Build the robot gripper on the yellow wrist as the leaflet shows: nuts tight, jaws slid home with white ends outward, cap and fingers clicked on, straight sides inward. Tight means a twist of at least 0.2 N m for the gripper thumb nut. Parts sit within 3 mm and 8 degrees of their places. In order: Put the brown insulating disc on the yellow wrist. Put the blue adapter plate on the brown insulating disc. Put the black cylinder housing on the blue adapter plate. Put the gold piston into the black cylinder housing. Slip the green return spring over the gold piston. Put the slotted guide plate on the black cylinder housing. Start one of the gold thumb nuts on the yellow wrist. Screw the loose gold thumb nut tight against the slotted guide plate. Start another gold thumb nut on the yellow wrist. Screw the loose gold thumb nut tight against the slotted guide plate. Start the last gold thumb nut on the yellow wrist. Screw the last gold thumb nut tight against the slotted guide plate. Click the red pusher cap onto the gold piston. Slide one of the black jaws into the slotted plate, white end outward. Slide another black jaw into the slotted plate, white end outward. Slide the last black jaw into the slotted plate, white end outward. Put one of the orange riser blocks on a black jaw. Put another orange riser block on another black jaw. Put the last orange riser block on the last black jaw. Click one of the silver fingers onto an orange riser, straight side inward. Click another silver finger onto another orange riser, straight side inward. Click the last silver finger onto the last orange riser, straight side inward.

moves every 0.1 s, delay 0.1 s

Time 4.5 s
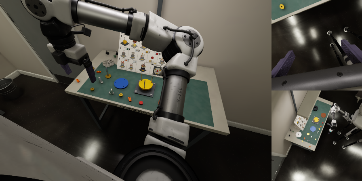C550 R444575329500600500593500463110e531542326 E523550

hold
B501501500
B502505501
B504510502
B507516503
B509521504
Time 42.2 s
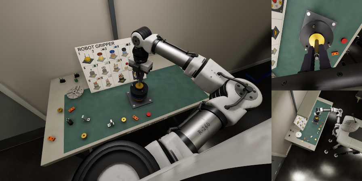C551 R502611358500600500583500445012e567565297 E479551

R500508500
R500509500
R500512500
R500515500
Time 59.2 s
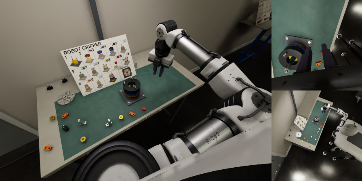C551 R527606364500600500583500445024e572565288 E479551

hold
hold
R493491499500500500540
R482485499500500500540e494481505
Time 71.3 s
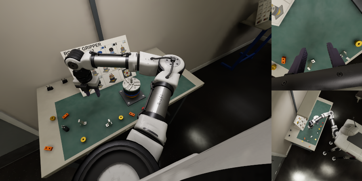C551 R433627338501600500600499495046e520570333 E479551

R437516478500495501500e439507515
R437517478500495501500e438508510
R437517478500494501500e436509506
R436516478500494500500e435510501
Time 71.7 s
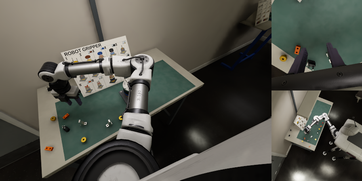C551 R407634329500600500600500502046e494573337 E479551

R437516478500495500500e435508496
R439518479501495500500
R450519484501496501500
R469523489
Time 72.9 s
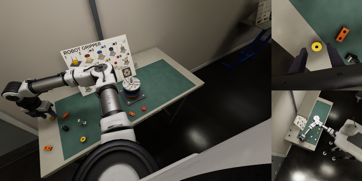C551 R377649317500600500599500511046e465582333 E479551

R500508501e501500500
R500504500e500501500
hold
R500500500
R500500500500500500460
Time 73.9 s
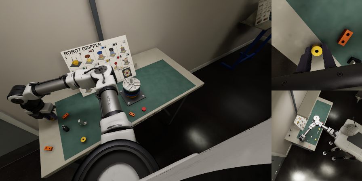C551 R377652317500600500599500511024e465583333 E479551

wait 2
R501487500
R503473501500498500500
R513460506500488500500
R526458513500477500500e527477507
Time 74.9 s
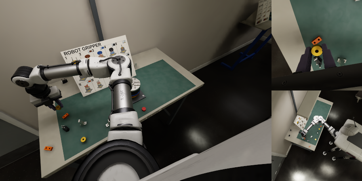C551 R398631328499600500573501568024e488573337 E479551

R559483527500449499500e559493497
R559483527500449499500e558494493
R559484527500449499500e556498490
R559483527500449499500e554500487
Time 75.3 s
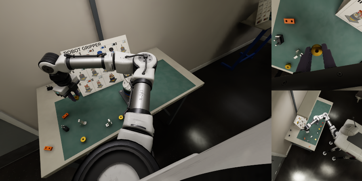C551 R421624339500600500511500599024e512570335 E479551

R558483527500449499500e552498484
R559484527500449499500e547498482
R559483527500449500500e544499480
R559483527499449500500e541500479
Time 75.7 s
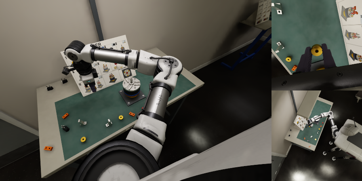C551 R445618350500600500444500583024e532570328 E479551

R558483527500449499500
R559483527500448499500e534490477
R559483527500448499500e532486476
R559483527500449500500e528489477
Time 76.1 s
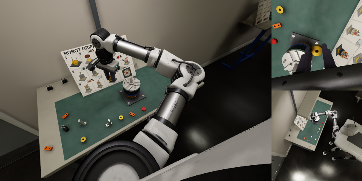C551 R468611362500600500403500526024e546568319 E479551

R558483527500449500500e524498480
R557487526500450500500e520499482
R549504522500457500500e517494483
R537522516500467499500e513500487
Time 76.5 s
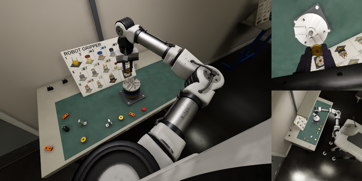C551 R490607372499600499408499461024e555567312 E479551

R520531509501481499500e508508493
R507529503501492500500
R501518500
hold
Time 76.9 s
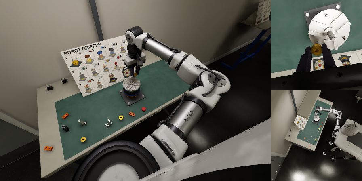C551 R495618374500600500416500445024e558570309 E479551

hold
hold
R499501500
R499502500499500500500
R499504500
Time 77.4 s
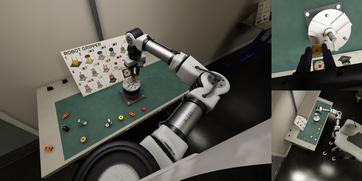C551 R495618375500600500416500446024e557571310 E479551

R500506500
R500507500
R500507499
R500506500
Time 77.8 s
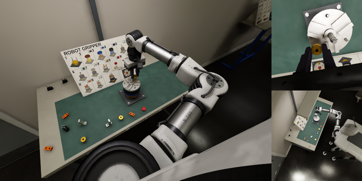C551 R495621374500600499416500446024e557572310 E479551

R500505500
hold
hold
R500502500500524500500e499497501
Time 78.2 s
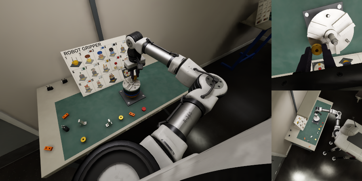C551 R495622375500600499416500446024e557573310 E479551

R500502500500549499500
R500502500501563499500e500497500
R500502500501564499500e500495499
R500502500501564499500
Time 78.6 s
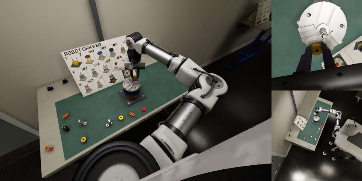C551 R495622375500600500402500517024e558571310 E479551

R500502500500564500500e500495499
R501502500500564500500
R501502500500564500500
R501501499500564499500e500496500
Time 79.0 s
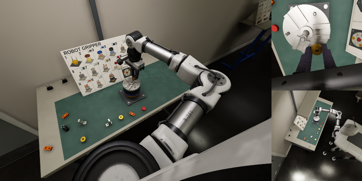C551 R495621375500600500451500587024e558569310 E479551

R501501499500564499500e500491499
R501501499500564499500
R501501499500564500500e500494499
R501501499500564500500
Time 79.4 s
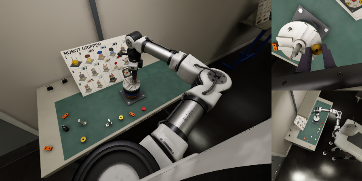C551 R495622375500600500536500593024e557567309 E479551

R501501498500564499500e501493498
R501501498500564499500
R501501498500564499500e500491498
R501501498500564500500
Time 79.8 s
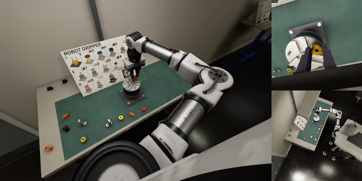C551 R495622375500600500595500531024e557565309 E479551

R501501498500564500500e499490499
R501501497500564499500
R500501497500564500500e499490499
R500501498500564500500
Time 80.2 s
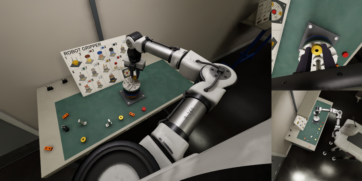C551 R495622375500600501584500446024e557561309 E479551

R500501498499564500500e498490499
R500501498500564500500
R500501498500564500500e498487498
R500501498500564500500
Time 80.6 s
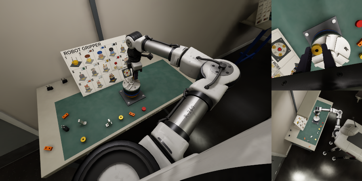C551 R495622375501600500512500401024e556557308 E479551

R499501499500560500510e498488498
R499501499500541500509
R500501499500519500500
R500500499500505500500
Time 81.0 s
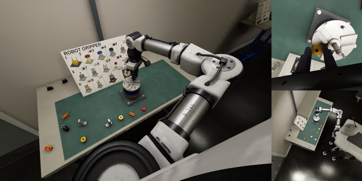C551 R495622374500600499455500411034e555554308 E479551

hold
hold
R500500501
hold
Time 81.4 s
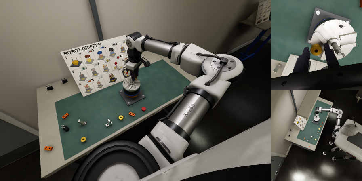C551 R495622374500600499454500411033e555554308 E479551

hold
hold
R500500500500475500500
R500501500500450500500e503509500
R500501500500437500500
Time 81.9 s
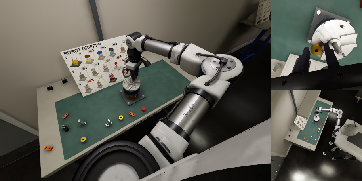C551 R495622375500600500474500403033e556556308 E479551

R500500500499436500500e502510501
R500500500499435500500
R500500500499435500500e502510501
R500501500500436500500
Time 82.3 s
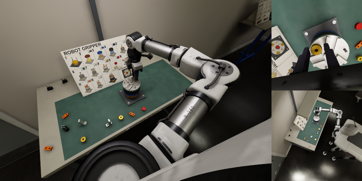C551 R495622375501600500559499419033e557561309 E479551

R500501500500436500500e501507501
R499501500499435500500
R500500500499435500500e500506501
R500501500499435500500
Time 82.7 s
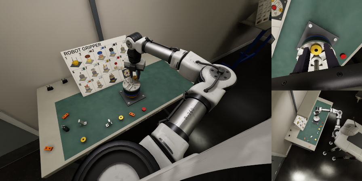C551 R495623375500600500600500496033e557565309 E479551

R500500500500436500500e501506500
R499500500500436500500
R500500500499435500500e500506501
R500501500499435500500
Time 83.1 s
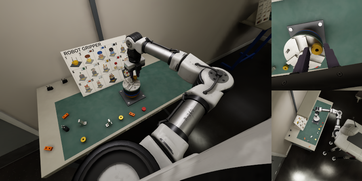C551 R495623375500600500566500575033e558567309 E479551

R500500500500435500500e500506501
R500500500500436500500e501505500
R500500500500436500500e500501500
R500501500499435500500
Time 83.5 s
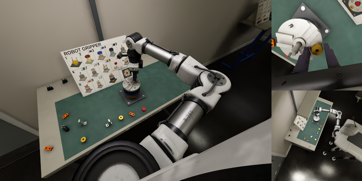C551 R495623375500600500482500598033e558570310 E479551

R500501500500435500500e500504500
R500500500500435500500
R500500500500436500500e500503500
R500500500500436500500
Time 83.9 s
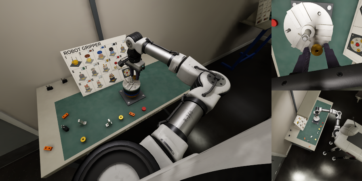C551 R495622375500600500412500547033e558571310 E479551

R500501501500439500467e500502500
R500501500500459500500
R500500500500481500500
hold
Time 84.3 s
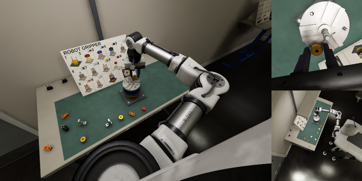C551 R495622375500600500402500480025e558571310 E479551

R500500500499499500500
hold
R500500500500500500500
hold
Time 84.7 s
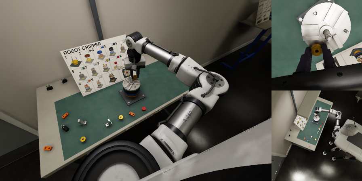C551 R495622375500600500403500478025e557571310 E479551

hold
hold
R500500500500525500500
R500500500500550500500e501498499
R500500500500564500500
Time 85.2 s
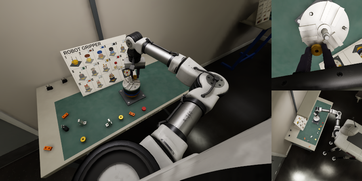C551 R495622375500600500400500510025e557571310 E479551

R500500500501564500500e501496499
R500499500501564500500e501496499
R500499500501564500500e500492499
R500499500500565500500
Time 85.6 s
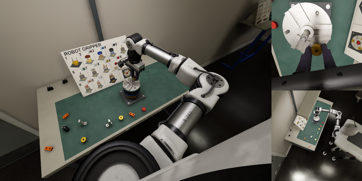C551 R495624375500600500445500583025e558571310 E479551

R500499500500565500500e500494499
R500499499500565500500
R500499499501565500500e500492499
R500499499500565500500
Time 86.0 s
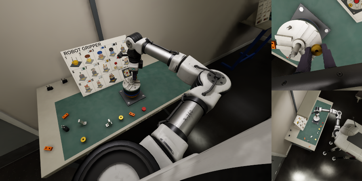C551 R495623375500600500532500595025e557568309 E479551

R500499499500564500500e500493499
R500499499500564500500
R500499499500565500500e500493499
R500499499500565500500e500490498
